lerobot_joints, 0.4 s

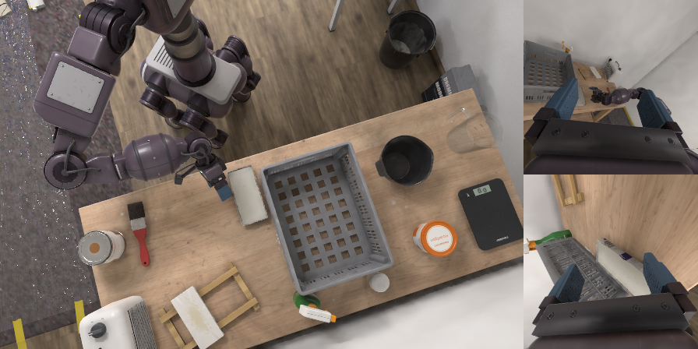R joints 9 79 -35 128 15 -77 -5, 460 -459 983, 58 -45 -68, -66 23 -72, 94. L joints 62 30 -14 129 -108 62 43, 446 -13 1437, 26 -96 -7, -87 -27 41, 94. Torso joints 299. Camera 633 -509 2096, -6 14 -99, 89 46 1
{"right_j1.pos": 9.3, "right_j2.pos": 79.0, "right_j3.pos": -35.2, "right_j4.pos": 127.7, "right_j5.pos": 14.6, "right_j6.pos": -77.3, "right_j7.pos": -4.7, "right_grip.pos": 100, "left_j1.pos": 62.2, "left_j2.pos": 30.2, "left_j3.pos": -14.1, "left_j4.pos": 129.0, "left_j5.pos": -108.4, "left_j6.pos": 61.7, "left_j7.pos": 42.8, "left_grip.pos": 100, "t1.pos": 298.8}

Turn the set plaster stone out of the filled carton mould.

{"right_j1.pos": 14.9, "right_j2.pos": 64.2, "right_j3.pos": -38.5, "right_j4.pos": 130.5, "right_j5.pos": 14.2, "right_j6.pos": -95.6, "right_j7.pos": 6.3, "right_grip.pos": 100, "left_j1.pos": 62.4, "left_j2.pos": 30.2, "left_j3.pos": -14.1, "left_j4.pos": 128.9, "left_j5.pos": -108.4, "left_j6.pos": 61.8, "left_j7.pos": 42.9, "left_grip.pos": 100, "t1.pos": 297.6}
